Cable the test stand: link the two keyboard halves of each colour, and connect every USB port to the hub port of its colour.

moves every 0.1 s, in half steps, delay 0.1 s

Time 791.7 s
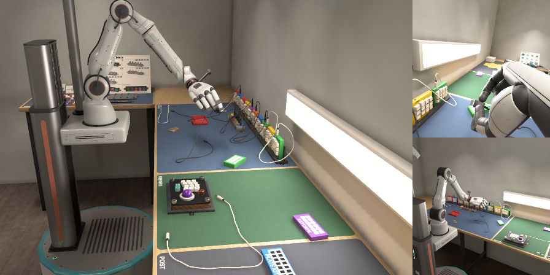C521 R517623656557578473512460409001t525549655i526580657m509562593r486560583l470558575e403513684

B499546499
B499534499
R499500494500500500500 B499520500
R499500494
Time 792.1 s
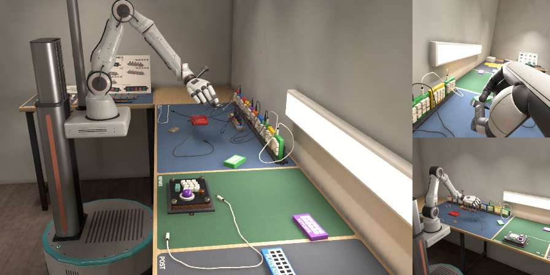C521 R513623677557577472511459409001t525549655i526580657m509562593r486559583l470558575e400513705

hold
hold
hold
hold
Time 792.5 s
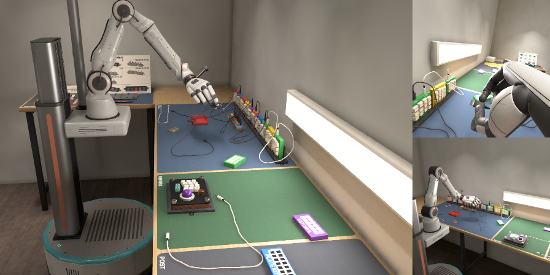C521 R513623678557578472511459409001t525549655i526580657m509562593r486559583l470558575e400514706

hold
hold
hold
R500500518
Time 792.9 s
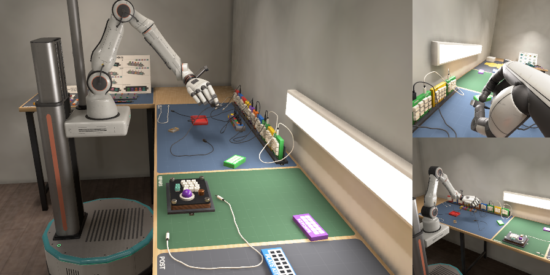C521 R513623678557578472512459409001t525549655i526580657m509562593r486559583l470558575e400514706

R503502540
R506504562
R507506578
R507508592i501495497m500501499r499500499
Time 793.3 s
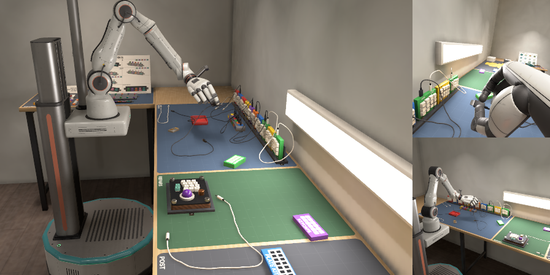C521 R514624686557577472511459409001t525549655i526580657m509562593r486559583l470558575e401515709

R508510598t501505498m500501498r499501498l500501499
R510512601t501506498i501494497m500501497r500501497l500501498
R512512601t501507497r500501497l500501498
R512512601t501508497i501493497m500500498r500501498
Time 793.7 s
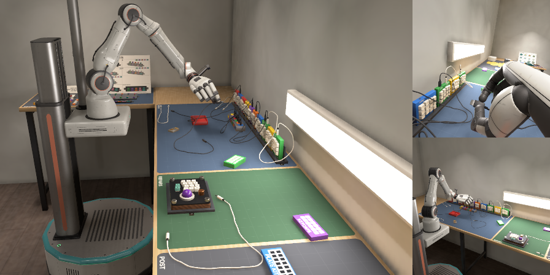C521 R516626707557577472511459410001t525549655i526580657m509564591r486560581l469559574e407519719

R512514599
R512516599i501493496
R514516599
R514518597
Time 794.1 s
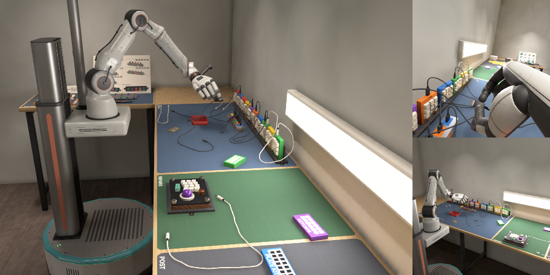C521 R519629729557577471511459410001t525549655i526580657m509564589r486561580l469559573e412526731

R516522597
R518526597
R520530594502496500500
R523536590
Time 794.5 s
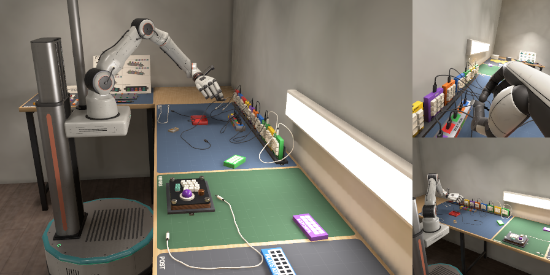C521 R522635751557577471511459410001t525549655i526580657m509564589r486561580l469559573e417538743

R527540585
R531550575
R532556565
R529554543
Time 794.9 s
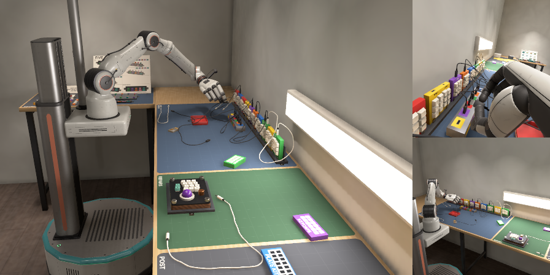C521 R528644770556578472511459410001t525549655i526580657m509564589r486561580l469559573e422555754

R525546525t500508496i502492496l500500499
R519534510
R514524502
R508510499
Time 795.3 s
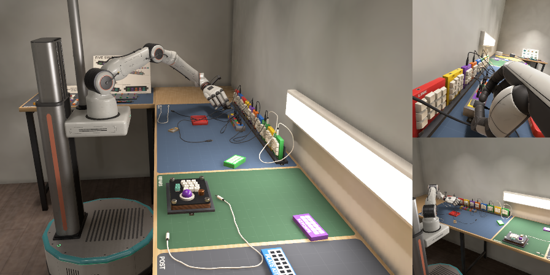C521 R534655778557577472511459410001t525549655i526580657m509564589r486561580l468559572e426570759

Rt500506497i501494497
Rt500504498i500496498m500500501l501500501
R500498496m500500502r500499502l501499502
Rm500500503l501499503
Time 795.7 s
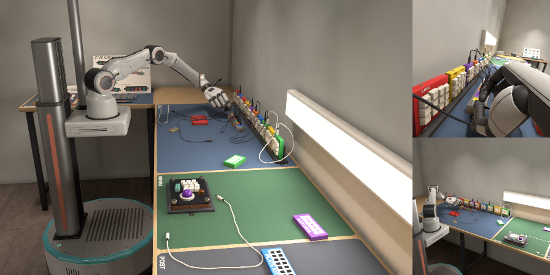C521 R535657778557577473512459410001t525549655i527580657m509564590r486561580l468559572e426572759

Rm500499503r500499502
hold
R499496494
hold
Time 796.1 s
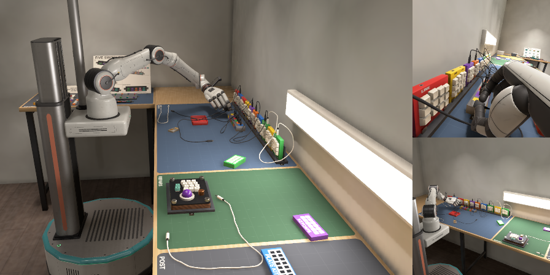C521 R535657778557577473512459409001t525549655i526580657m509563593r486560582l469558575e426571759

hold
hold
R499510494t500504498m500500501r500500501l501500501
R499520490m500500502r500499502l501499502
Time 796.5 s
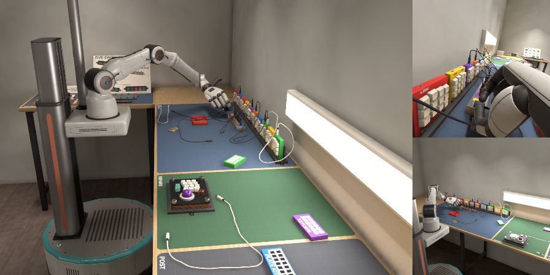C521 R535657777557577473512459409001t525549655i526580657m509562593r486560582l469558575e426571759

R499522490r500499502
R498514496m500500502r500499502
R498510498l501500501
R498508498
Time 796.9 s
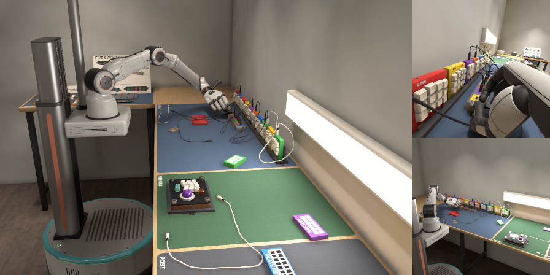C521 R535661776557577473512459409001t525549655i526580657m509562595r486559585l469557577e427573759

R499506492
R499504490
R500504486
R500504484
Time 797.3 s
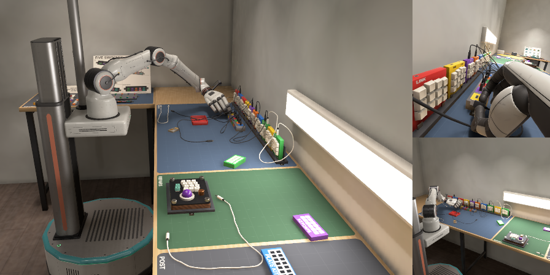C521 R535662776557577473512459409001t525548655i526578655m509562596r486559586l470557577e427573759

R498502482501498494500i500499501
R498502484501496488500
R498502484502494486500m500500499r500500499l500500499
R498502486503494488500l500501499
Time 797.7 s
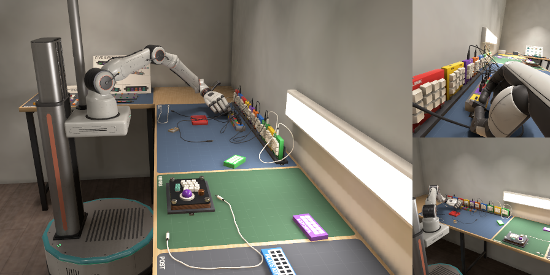C521 R535662774561575475512459409001t525546656i527575654m509562596r486559586l470557577e427571758

R499502494501496492500r500501498
R498498502
R498492504t499507498m500500499
R498486502
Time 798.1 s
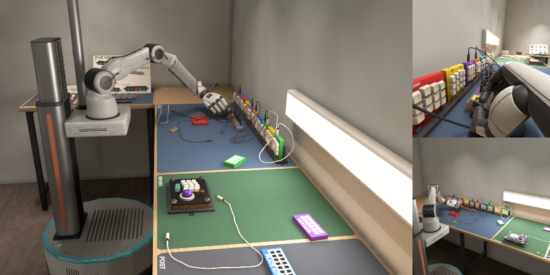C521 R535662775567571477512459409001t525547655i527576655m509562595r486559584l469558576e426570758

R498486500t500506498i500499500
hold
Rt500504499m500500501
Rt500503499r500499501
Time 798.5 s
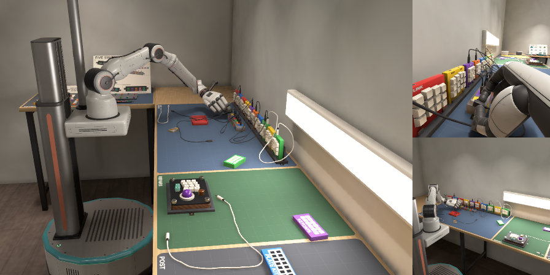C521 R535660775567571477512459409000t524550655i526577656m509562594r486560584l469558576e426569758

Rm500500502l501499501
Rr500499501
hold
R498498500
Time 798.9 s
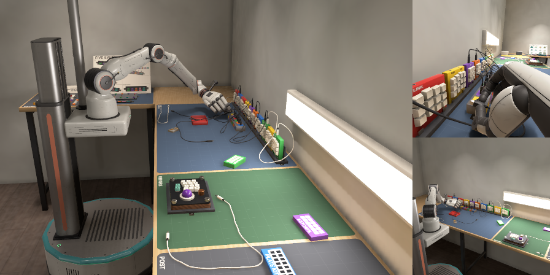C521 R535660775567571477512459409000t524551655i526577656m509562596r486559585l470557577e426569758

hold
R498498498
hold
hold
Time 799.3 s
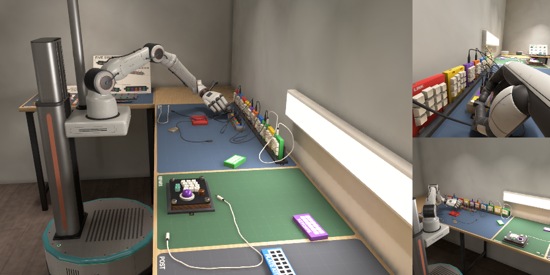C521 R535660776567571477512459409000t524551655i526577656m509562596r486558585l470557577e426569758

R498492500t501505498i501496499r499500501l500500501
R498484502t501508497i501493497m500500499r499501499l500501499
R496480502t501510496i501492496m500501497r500501497l500501498
R496482502i501492496m500500496r500501496l501501497
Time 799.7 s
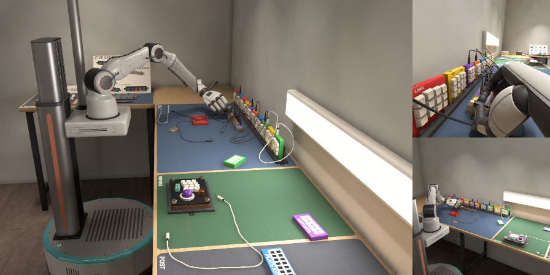C521 R535658776567571477512459409000t524551655i527576656m509562596r486559585l469557577e426568758

Rm500501496r500501496l501501497
Rm500501497
R500498498m500501498r500502498l500501498
hold
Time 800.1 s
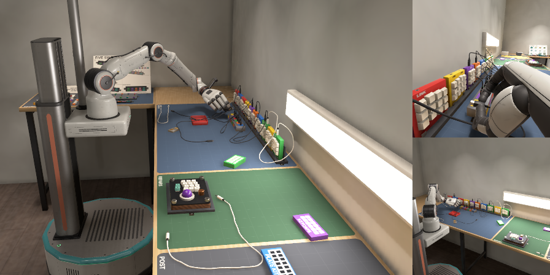C521 R535657776567571477512459409000t523552655i526576656m509564590r486560581l469559573e425567758

hold
hold
R496478497498500502500t502514494i502488494
R493460495495498505500t503515493i503487493m500500499
R493454495485494512500t503517492i503485492
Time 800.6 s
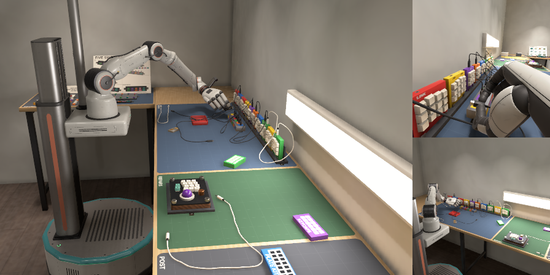C521 R535654776566571476513458410000t523552655i526576656m509564590r486561580l469559572e425566758

R495464495476490521500t503520489i503482489
R497472494473488523500t504523487i502480487
R499478494472488522500t504526485i503477484r499500499
R499482494472486522500t505529483i504474482
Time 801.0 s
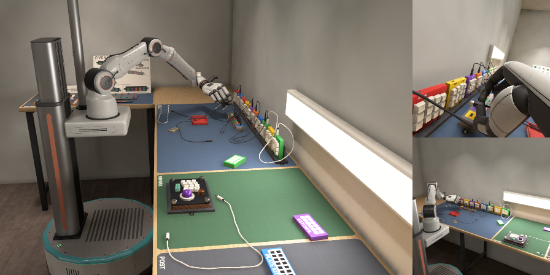C521 R534647775557576468527447420000t523552655i527576656m510564589r486561580l469559572e423561757

R499484494472486522500t506531481i506472480
R501486494474488521500
R501488496474488521500
R501490496472488522500
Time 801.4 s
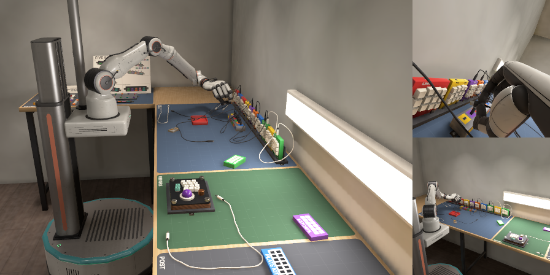C521 R534644774547577457544437436000t522553655i526576657m510564589r485561579l469559572e423560756

R501490494472486522500
R501492494474486521500
R501492494474488521500
R501494496474488521500
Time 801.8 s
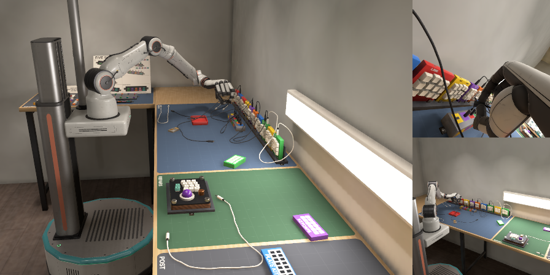C521 R534643772539574445561435455000t522553655i526576657m510564589r485561579l469559572e423560756

R501496496474486521500
R501496494474486521500
R503496494474488521500
R503498496474488521500
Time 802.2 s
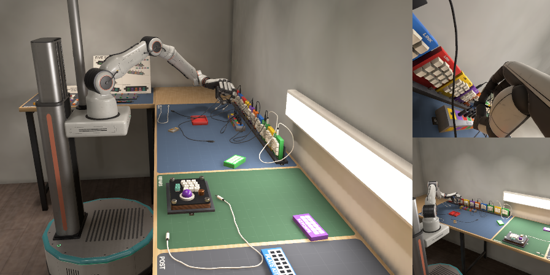C521 R534642771532568434575439474000t522553655i526576657m510564589r485561579l469559572e424560756

R503500496472486522500
R503502496474486521500
R503504496474486521500
R503504496475488523500
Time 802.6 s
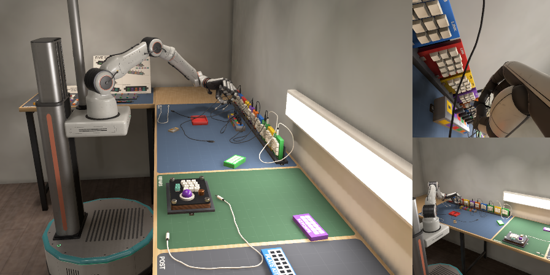C521 R535642770528558423586450494000t522553655i526576657m510564589r485561579l469559572e424561756

R503506496475488523500
R505510495474486521500
R507516495474486521500
R507524495478488519500
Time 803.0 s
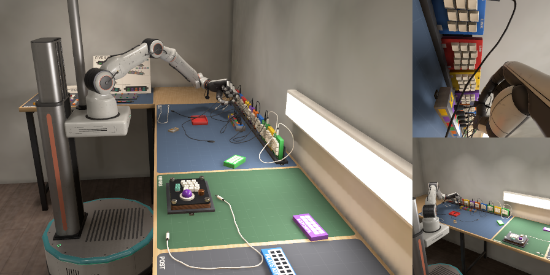C521 R536643769526545415594467511000t522553655i526576657m510564589r485561579l469559572e425563756

R510530497484490514500
R508528499491494507500
R506524499
R504512498t506530482i506473481
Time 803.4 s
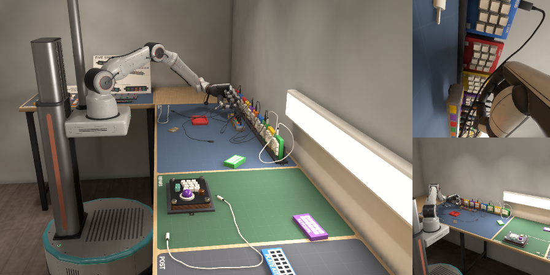C521 R539650768527538411595477520000t522553655i526576657m510564589r485561579l469559572e427568757

Rt505526485i505476484m500501498r500501498l500501499
R498498498t505522488i504480487m500501497r500501497l500501498
Rt504518491i503484490m500501497r500501497l500501498
R500498498502500500500t503515492i502486492m500500499r500501499
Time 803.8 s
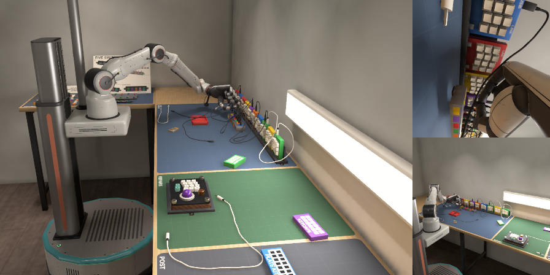C521 R539651768528538412595477520000t523553655i527576657m510565587r486562577l468560571e428569757

R504500498508500499500m500500501r500500501l501500501
R506502497514502496500
Rm500500502l501499502
R500500498
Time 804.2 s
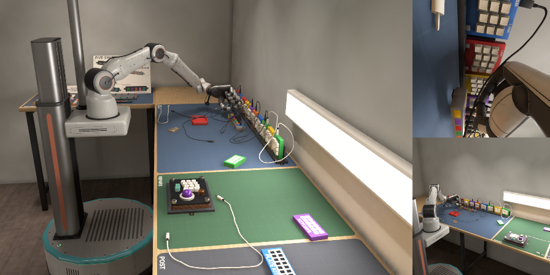C521 R540652768527543414595474517000t523552655i526576657m510565587r486562578l468560571e428569756

hold
hold
R498504500496500500500
R498508502492500503500
Rt503517491i503484490m500499501r500500501
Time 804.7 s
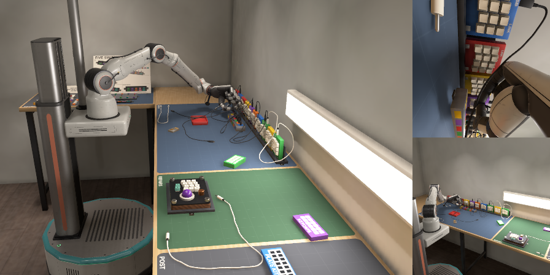C521 R540652768527542414595475518000t523552655i526576657m510565588r486562579l468560572e428570756

R500498498t503515492i503486491
Ri502486492
hold
R498498498
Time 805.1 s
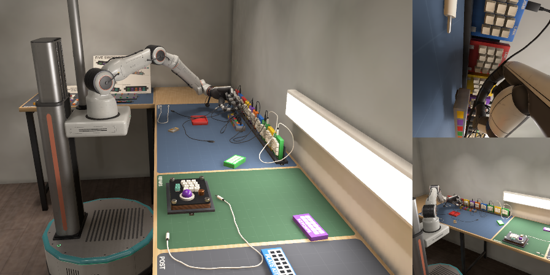C521 R540653769527541413595476518000t523552655i528576656m510564589r486561579l468560572e428571757

hold
hold
R498498498498500498500
R498500498
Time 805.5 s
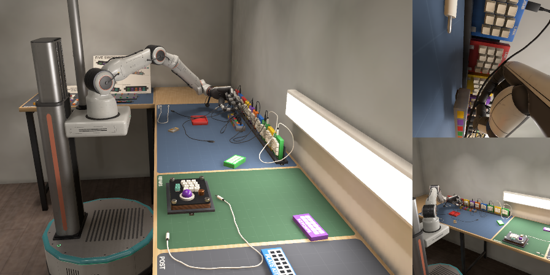C521 R540653769527541413595476518000t523552655i526576657m510564589r486561580l468560572e428571757

R500504498
R500504498
hold
R500500496
